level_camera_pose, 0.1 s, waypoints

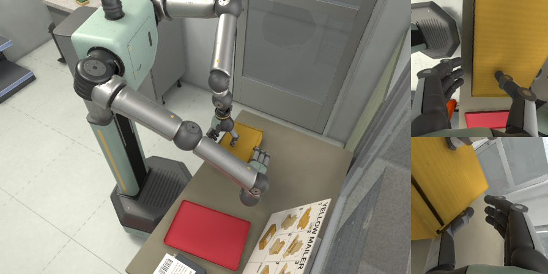R 187 1021 749, 24 26 94, 45 -89 13, 19, tips 0 -19 145, 23 18 146, 0 17 146, -23 18 147. L 51 1005 820, 4 100 -3, 90 -5 -44, 59, tips 0 39 145, 23 -39 146, 0 -38 147, -23 -39 147. Base. Camera 1934, -2 77 64, 100 3 0
R547755437524526594545411513019t500500500i500500500m500500500r500500500 L513751455504600497590495456059t500500500i500500500m500500500r500500500 B500500500

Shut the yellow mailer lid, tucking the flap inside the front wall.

R541752422524526594545412513019 L512754455501600499590499456058t500499500
